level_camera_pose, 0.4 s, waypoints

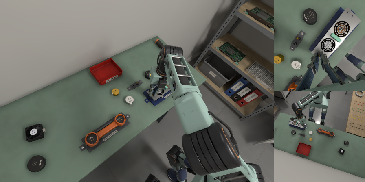R 190 667 411, 0 100 0, 100 0 4, 8. Base. Camera 722, 13 84 52, 99 -15 0
R547667353500600500600500504008 B500500500

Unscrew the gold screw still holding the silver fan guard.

R547667352500600501553500585000
